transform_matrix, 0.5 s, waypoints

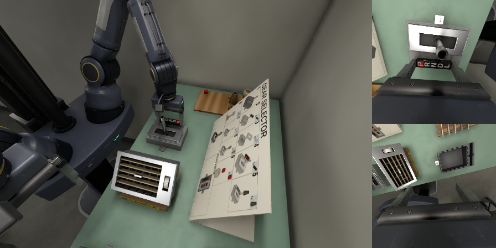R 380 -219 284, 0 0 -100, 0 -100 0, 110. L 348 213 74, 0 0 -100, -98 -19 0, 89. Base. Camera 632 -181 592, -31 58 -75, 89 45 -2
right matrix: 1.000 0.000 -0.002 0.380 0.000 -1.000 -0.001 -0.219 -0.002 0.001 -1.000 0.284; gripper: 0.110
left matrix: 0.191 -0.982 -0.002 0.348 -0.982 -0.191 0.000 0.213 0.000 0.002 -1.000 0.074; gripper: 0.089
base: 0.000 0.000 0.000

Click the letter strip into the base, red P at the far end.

right matrix: 1.000 0.000 -0.001 0.380 0.000 -1.000 0.000 -0.219 -0.001 0.000 -1.000 0.284
left matrix: 0.172 -0.985 -0.002 0.347 -0.985 -0.172 0.003 0.206 -0.003 0.002 -1.000 0.070; gripper: 0.079
